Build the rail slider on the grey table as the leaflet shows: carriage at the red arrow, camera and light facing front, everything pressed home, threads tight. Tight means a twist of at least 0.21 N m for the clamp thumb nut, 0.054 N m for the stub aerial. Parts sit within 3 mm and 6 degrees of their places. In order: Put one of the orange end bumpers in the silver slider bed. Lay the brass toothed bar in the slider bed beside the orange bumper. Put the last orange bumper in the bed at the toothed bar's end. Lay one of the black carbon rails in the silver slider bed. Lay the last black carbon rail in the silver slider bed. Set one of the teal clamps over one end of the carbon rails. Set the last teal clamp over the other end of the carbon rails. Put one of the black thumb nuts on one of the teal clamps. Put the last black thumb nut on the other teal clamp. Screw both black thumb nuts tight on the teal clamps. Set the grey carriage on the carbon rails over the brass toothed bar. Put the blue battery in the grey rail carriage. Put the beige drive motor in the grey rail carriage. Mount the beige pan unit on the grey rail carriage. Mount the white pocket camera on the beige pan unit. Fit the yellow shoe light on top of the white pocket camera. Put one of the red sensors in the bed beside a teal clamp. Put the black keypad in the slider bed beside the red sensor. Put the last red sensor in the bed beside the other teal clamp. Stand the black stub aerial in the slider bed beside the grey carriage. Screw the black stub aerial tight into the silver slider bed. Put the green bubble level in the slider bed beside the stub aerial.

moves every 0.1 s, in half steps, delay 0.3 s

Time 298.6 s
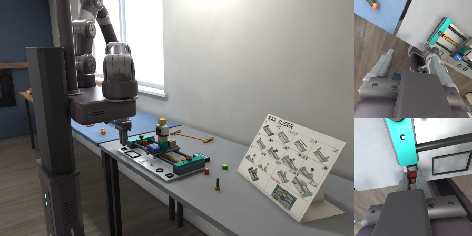C513 R429629621500600500562500421019e436509588 L417554655500600500585500447085e403442614

R502504498
R502508500500500498500
R500508500
R500506498
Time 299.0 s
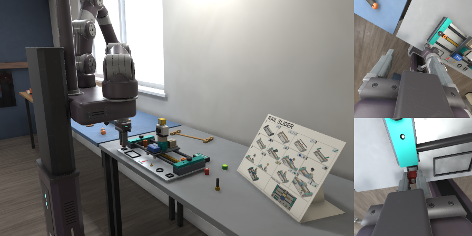C513 R429629621500600500562500421019e436510588 L417554655500600500585500447085e403442614

R500506498502500500500
R500504498
R500504498
R500504498
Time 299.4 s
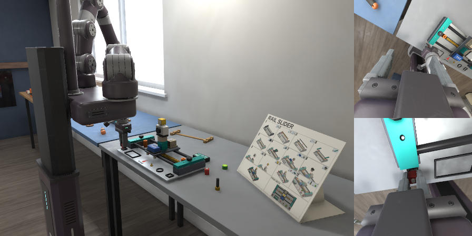C513 R429631621501600500562499421019e436512588 L417554655500600500585500447085e403442614

R500504498
R500504498
R502504498
R502504498
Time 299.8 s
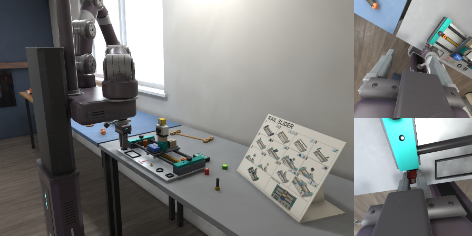C513 R429633621501600500562500421019e436513588 L417554655500600500585500447085e403442614

hold
R499502496
hold
hold
R499500496500500500518
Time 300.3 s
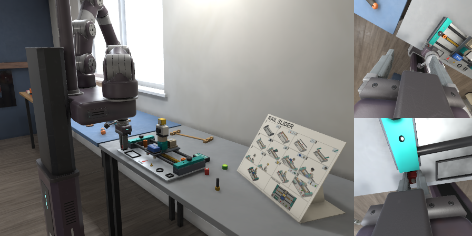C513 R429633621501600500562500421019e436514588 L417554655500600500585500447085e403442614

R499498496
hold
hold
hold
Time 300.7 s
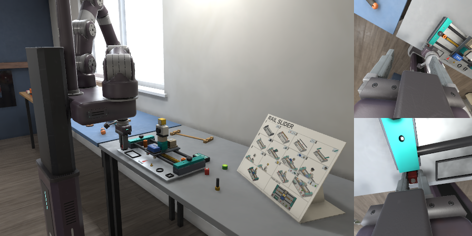C513 R429634621501600500562500421037e436514588 L417554655500600500585500447085e403442614

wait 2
R500466498
R506432499500502500521
R529408506500512500500
R556404510500522500500
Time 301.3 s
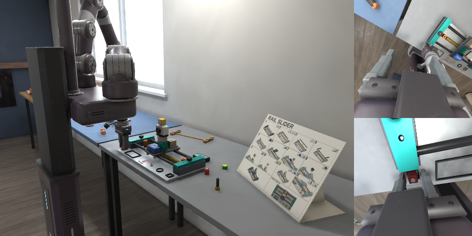C513 R429633621501600500562500421037e436514588 L417554655500600500585500447085e403442614

R588424520498530500500
R613452527498536500500
R626476533500542500500
R630490533500546498500
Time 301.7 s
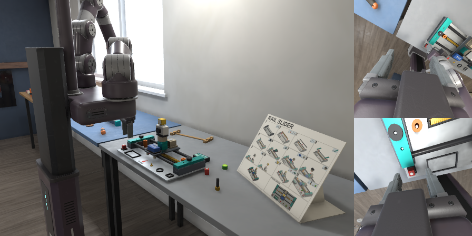C513 R437614623501600501553501415058e441498587 L417554655500600500585500447085e403442614

R633496526500550498500
R633496516500552498500
R633498498500554500500
R630498480502556500500
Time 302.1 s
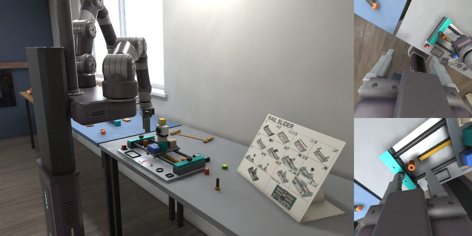C513 R467610630500600500519500402058e462497587 L417554656500600500585500447085e403442614

R626498459502558498500
R619498439500556498500
R608498423500554498500
R599498410500552498500
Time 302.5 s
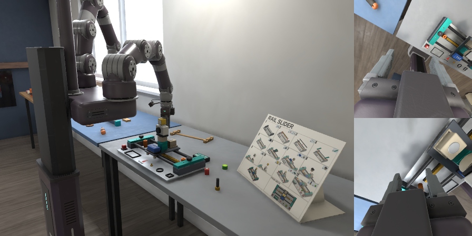C513 R491610628499600500484500401058e475500585 L417554655500600500585500447085e403442614

R596500404500548498500
R591508401500546498500
R588524403500540498500
R581542412500534500500
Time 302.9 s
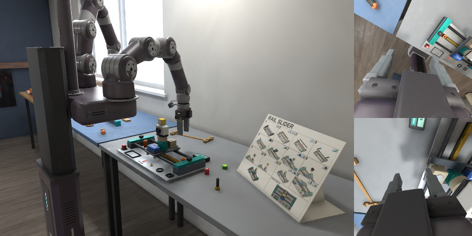C513 R514610612499600500447500415058e490497577 L417554655500600500585500447085e403442614

R556556438500526500500
R531560463500516498500
R514540484500508498500
hold
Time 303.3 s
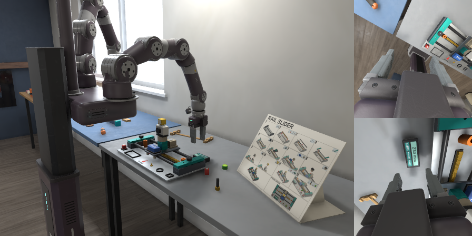C513 R531617593499600500426499433058e504499567 L417554655500600500585500447085e403442614

R499500496
R497498496500500498500
hold
hold
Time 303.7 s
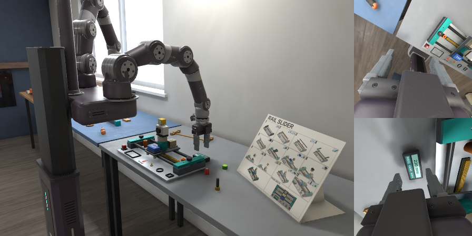C513 R534624590499600500422499437058e508506565 L417554655500600500585500447085e403442614

R500528498500498500500
R501556496
R501562496500498500500
R499550496
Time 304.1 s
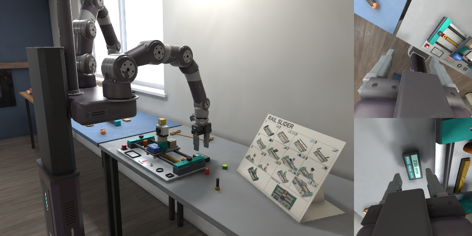C513 R534624590500600500423500437058e508506565 L417554655500600500585500447085e403442614

R498528498
R498508498
hold
R500498498502500500460
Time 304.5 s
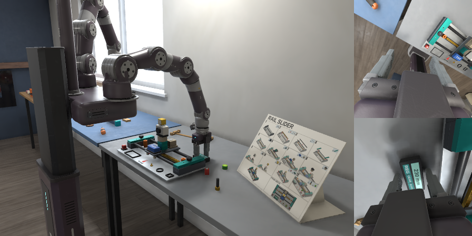C513 R533637590499600499423499436058e508518565 L417554655500600500585500447085e403442614

R502498498500500500460
R500498498500500500460
R500498500500500500490
R500498498500500500490
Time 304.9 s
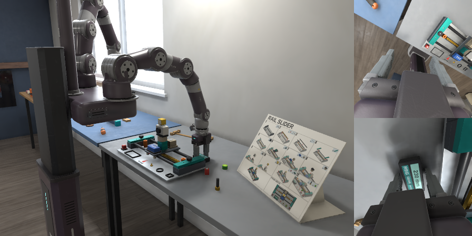C513 R533637590499600500423500436044e508519565 L417554655500600500585500447085e403442614

R500498498500500498490
hold
R498498498500500500500
hold
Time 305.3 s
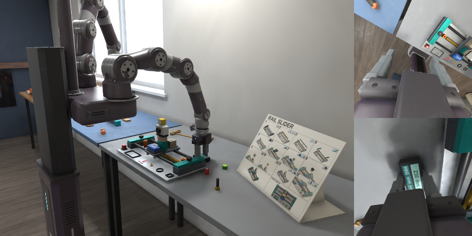C513 R534637590500600500423499436043e509519565 L417554655500600500585500447085e403442614

hold
hold
R500466498500494500500
R500428498500486500500
R498396498500474500500
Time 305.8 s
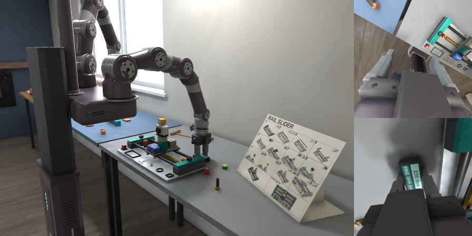C513 R533637590500600500423500436043e508519565 L417554655500600500585500447085e403442614

R496378499500462500500
R489370506498450502500
R476374515496442503500
R456388534498434502500
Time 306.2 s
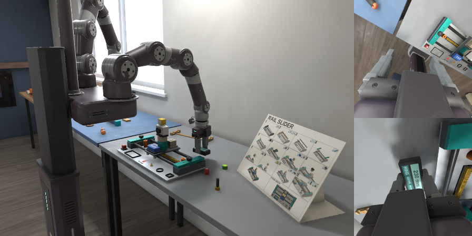C513 R534624590501600500431501428043e508506565 L417554655500600500585500447085e403442614

R437406555498428502500
R421436571498424500500
R408462581500420500500
R398482581500414502500
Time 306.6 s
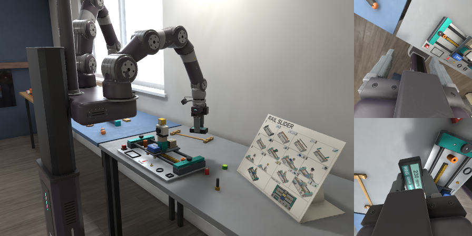C513 R529598594501600500466501406043e501484563 L417554655500600500585500447085e403442614

R393492573500412502500
R385498556500410502500
R374498536500408502500
R370498508500410502500
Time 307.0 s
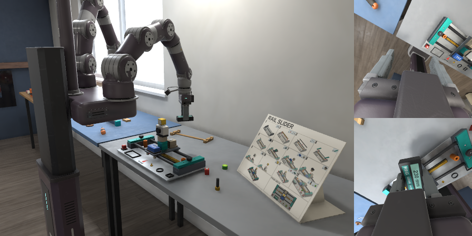C513 R508589613501600499532499405043e484479573 L417554655500600500585500447085e403442614

R370498481500412502500e428470508 Le500500500
R373500459500412502500
R379506444500414502500
R387524439498418502500
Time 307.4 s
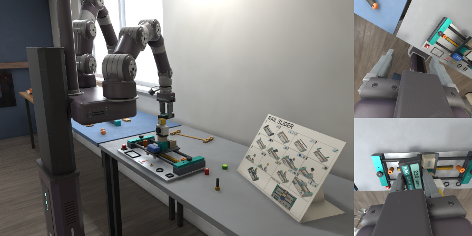C513 R485589619501600500579499438043e472477576 L417554655500600500585500447085e403442614

R395544440498422500500
R413572451500428500500
R434598463500434502500
R460616475498442502500
